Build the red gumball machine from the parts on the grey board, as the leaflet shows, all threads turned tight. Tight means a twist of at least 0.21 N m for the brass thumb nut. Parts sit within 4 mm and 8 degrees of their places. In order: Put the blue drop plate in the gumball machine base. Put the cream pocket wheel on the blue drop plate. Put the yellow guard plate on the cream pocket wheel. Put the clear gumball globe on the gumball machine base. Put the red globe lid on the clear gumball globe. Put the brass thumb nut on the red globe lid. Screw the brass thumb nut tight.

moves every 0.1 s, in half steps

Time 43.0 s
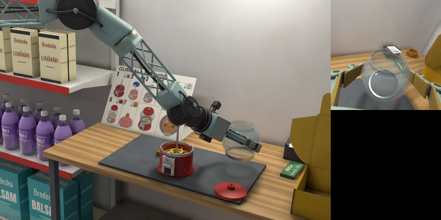C520 R580665635572550548556499417154e434541590

R424422486500482504500
R427418489500480504500
R428414491501480506500
R429412495501480506500
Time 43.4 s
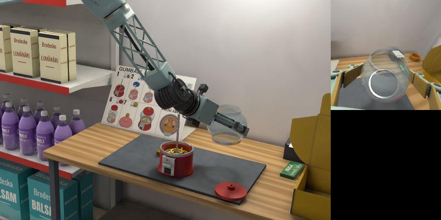C520 R563646633566551555564499423154e430517585

R432410496502480504500
R434412495502478504500
R432414496502478504500
R429414493502480504500
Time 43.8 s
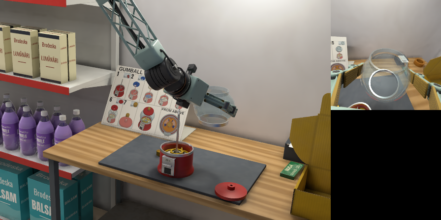C520 R549628632560551562573499431154e424497580

R425418490501482502500
R418426489501482502500
R411438488502482504500
R406462486502484504500
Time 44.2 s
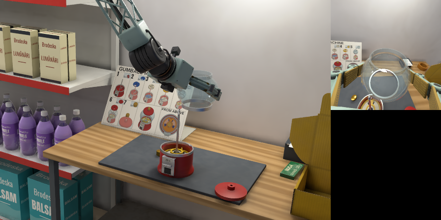C520 R532614629554551567578499438154e416479576

R408482482502486504500
R429502484
R454510490502492504500
R477516497
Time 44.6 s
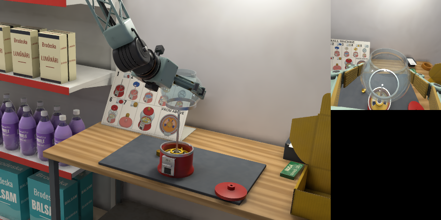C520 R519614627550551570581499442154e412472572

R491512500
hold
hold
hold
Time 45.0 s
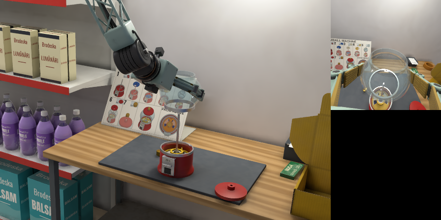C520 R519616627549551570582500443154e412474571

R497512499
R497530499
R500558500
R502578499
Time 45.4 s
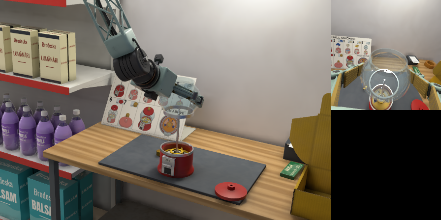C520 R518624627549552570582500443154e415478571

R499592498
R499594498
R499592498
R500588500
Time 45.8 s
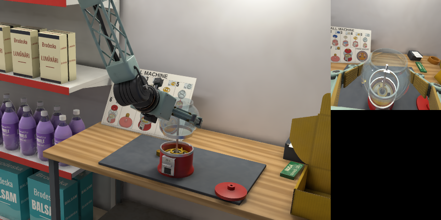C520 R519644627549551571582500443154e422494570

R500572500
R497556499
R497538499
R499526498
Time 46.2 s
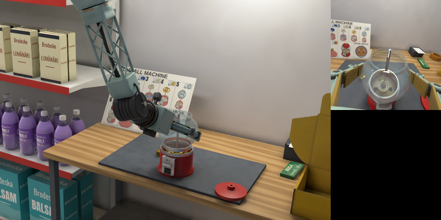C520 R518655627549551571582500443154e426504570

R500520500
R500518500
R500514500
R497510499
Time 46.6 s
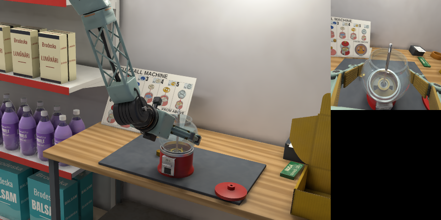C520 R519658627549551570582500443154e428507570

hold
hold
hold
hold
R502502499500500500522
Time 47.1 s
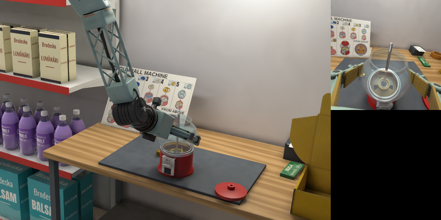C520 R518658627549551570582500443154e428508570

hold
hold
hold
hold
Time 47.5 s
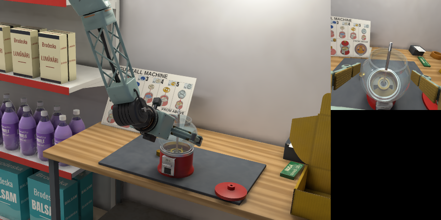C520 R518659626549551570582500443176e428508570

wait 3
R496496495
R489488485
R476474467
R466462450
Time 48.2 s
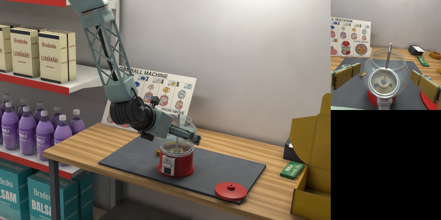C520 R516656623550551570582500442176e426505568

R455452435
R454450422501498502487
R473472407
R503500395501500502460
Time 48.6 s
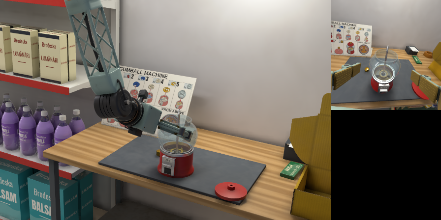C520 R508647607551551569581499441176e421494556

R529528395501508502460
R543540401501520502460
R561550422500530500460
R578558445499536498460
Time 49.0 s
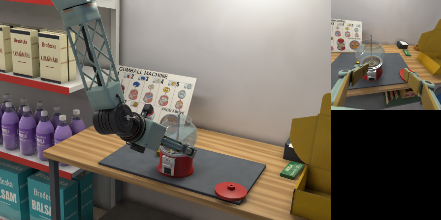C520 R516654587557551564574501433123e422502544

R590562470497538499460
R598562484497540499460
R600558483497540499460
R597556478495538498471
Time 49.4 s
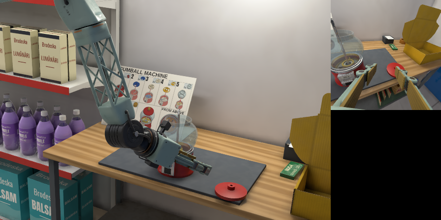C520 R535667582570551549556502417065e427516550

R588548482495532498500
R576542494497524497500
R550528504
R526516508
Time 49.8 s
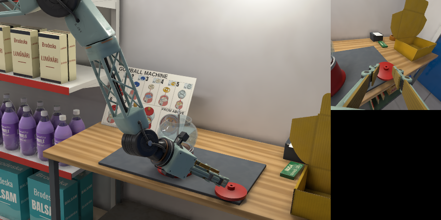C520 R551676579576552539545501410050e431528555

R511502504
R503502503
hold
hold
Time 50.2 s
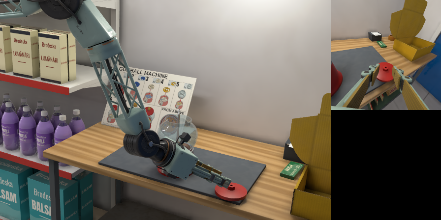C520 R552676580577551537543500410050e431529557

R515512509
R532522516500502500485
R540530521
R537524518
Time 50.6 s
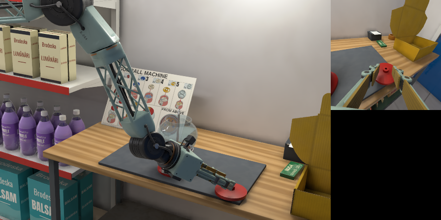C520 R557680583577552537542500409045e433535559

R527516512
R519512507
R510504502
hold
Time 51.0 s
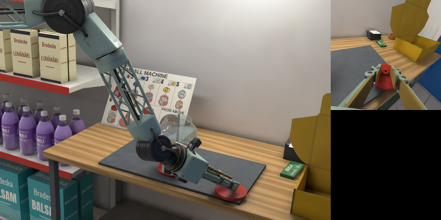C520 R562683584578552536542500409035e434539561

hold
R500500500500500500465
hold
hold
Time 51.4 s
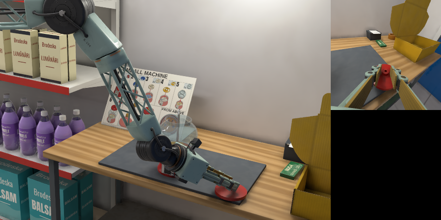C520 R562683584578552536542500409029e434539561

hold
hold
hold
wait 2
R500494500
